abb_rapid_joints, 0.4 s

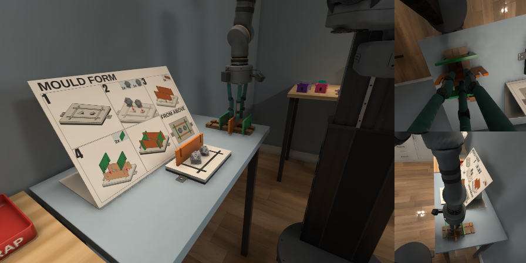R joints 67 35 49 122 -3 10 -44, 59 -448 61, 0 0 -100, 86 51 0, 27. Torso joints 865. Camera 768 -179 307, -77 -51 -39, -54 84 -3
MoveAbsJ [66.9,34.6,49.5,122.2,-2.8,9.6,-44.2], vmax, fine, tool0;
g_MoveTo 27.3;
Set_torso [865.2];

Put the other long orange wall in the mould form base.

MoveAbsJ [66.7,34.8,50.4,122.0,-2.4,8.6,-44.2], vmax, fine, tool0;
g_MoveTo 0.3;
